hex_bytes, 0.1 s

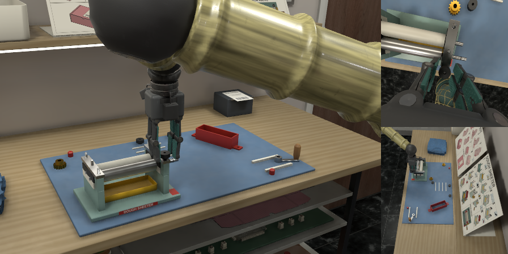R -52 423 922, 0 100 0, 91 0 41, 35. Base. Camera 562, 1 37 93, 100 -3 0

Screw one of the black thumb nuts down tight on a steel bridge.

8077FD8017FC80057BAFF800800800
